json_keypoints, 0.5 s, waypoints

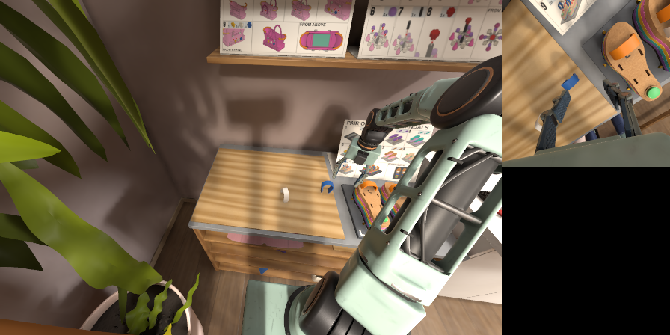R 529 -208 152, 0 0 -100, -43 -90 0, 78. Base. Camera 0 145 715, 69 8 -72, 12 -99 0
{"arm": {"points": [528.0, -207.6, 272.0, 549.4, -163.7, 152.0, 507.7, -252.1, 152.0]}, "base": [0.0, 0.0, 0.000]}

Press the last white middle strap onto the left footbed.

{"arm": {"points": [510.2, -36.0, 249.3, 552.3, -10.8, 129.3, 467.8, -59.8, 129.2]}}
